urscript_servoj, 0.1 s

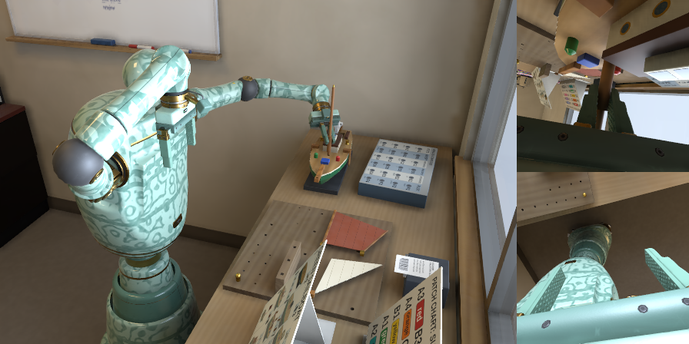R joints 148 47 -86 112 -97 144 -160, 303 -199 1278, 0 0 -100, 0 -100 0, 110. L joints 93 71 -96 49 -56 94 59, 537 518 1006, 42 -71 -57, 86 51 0, 14. Torso joints 305. Base. Camera 813 -1087 1800, -29 82 -50, 95 33 -1
servoj([2.5903, 0.8162, -1.5079, 1.9621, -1.6947, 2.5053, -2.7968]) # right
rq_move(0) # right
servoj([1.6309, 1.2479, -1.6779, 0.8601, -0.9775, 1.6342, 1.0235]) # left
rq_move(221) # left
set_torso([0.305])
set_base([0.000, 0.000, 0.0000])

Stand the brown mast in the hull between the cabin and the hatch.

servoj([1.6181, 1.2421, -1.6767, 0.8520, -0.9687, 1.6294, 1.0150]) # left
rq_move(254) # left
set_base([0.000, 0.000, 0.0005])
